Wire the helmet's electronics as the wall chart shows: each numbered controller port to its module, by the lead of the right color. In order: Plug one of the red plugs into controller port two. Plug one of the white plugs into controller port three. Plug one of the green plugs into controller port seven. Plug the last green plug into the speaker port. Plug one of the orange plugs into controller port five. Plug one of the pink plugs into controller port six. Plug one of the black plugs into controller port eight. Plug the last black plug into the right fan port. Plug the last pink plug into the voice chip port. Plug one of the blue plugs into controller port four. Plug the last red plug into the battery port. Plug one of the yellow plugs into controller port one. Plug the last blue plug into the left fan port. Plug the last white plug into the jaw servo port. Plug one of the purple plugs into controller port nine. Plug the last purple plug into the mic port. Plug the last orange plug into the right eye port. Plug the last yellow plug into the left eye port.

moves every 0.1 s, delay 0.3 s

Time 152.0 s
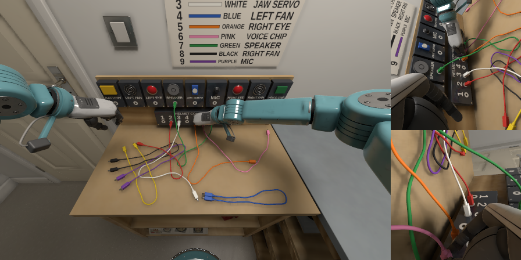C546 R508605364506577563400501509000t515536624i517556626m506536572e585540297 L433570325476591535418500442011t516471624i515434626m506457574e373551253 E500546

Rt501500500i500499500
Rt500499500i500501500
Rt500499500i499501500
Rt500498499i500501499
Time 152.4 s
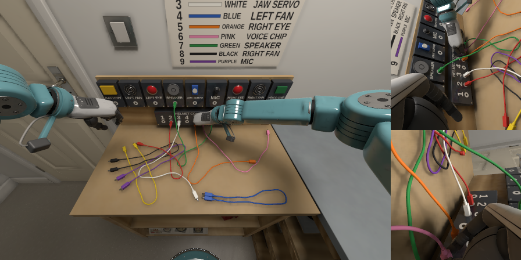C546 R508605364506577563400500509000t515535624i518557626m506536572e585540297 L433570325476591535418500442011t516471624i515434626m506457574e373551253 E500546

R500500500t500498499i500502499
Rt500493500i499507499m500502500
Rt500495500i498508499m501504501
Rt500497501i498505500m501504500
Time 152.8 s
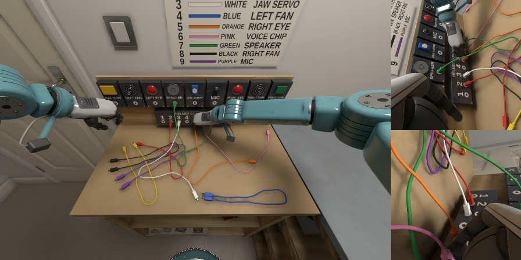C546 R508605364506577563400501509000t515533624i517560626m506536572e585540297 L433570325476591535418500442011t516471624i515434626m506457574e373551253 E500546

Ri499501500
Rm500502500
Rm500502500
R500496496
R500487490m500501501
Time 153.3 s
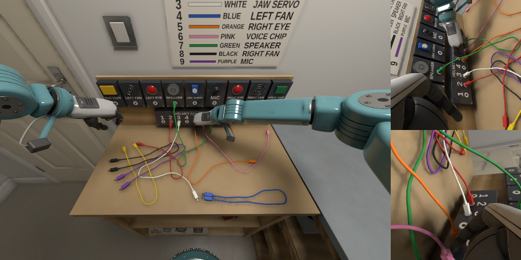C546 R508605364506577563400500509010t515528625i515566625m507541572e585540297 L433570325476591535418500442011t516471624i515434626m506457574e373551253 E500546

R502476478499496500500m500501501
R506468462497488500500
R510471457496482500500m500501501
R513481463496481500500e522467485
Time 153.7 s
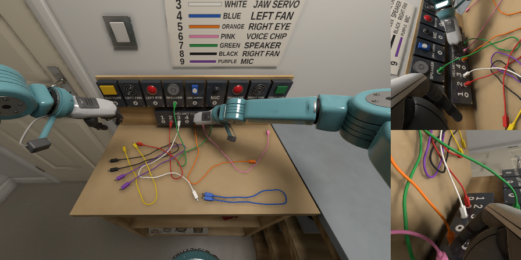C546 R509599359505577563400500507010t515528625i515566625m507542573e589536295 L433570325476591535418500442011t516471624i515434626m506457574e373551253 E500546

R514489471495482499500e524491485
R514491473495481499500e527515485
R518495474495477499500e528532484
R528501477494472498500e524537484
